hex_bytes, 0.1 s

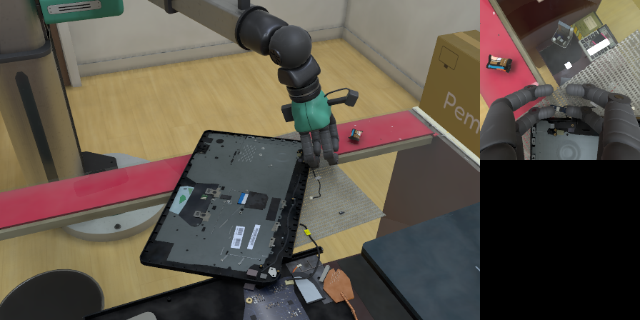R 174 591 762, 35 93 -7, -19 0 -98, 16, tips 18 -16 131, 18 16 131, -18 16 131, -18 -16 131. Camera 602, 0 62 79, 100 0 0

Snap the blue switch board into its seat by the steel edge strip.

8017FF80D7F57DB7FDDFE800800800800800800800800800800800800
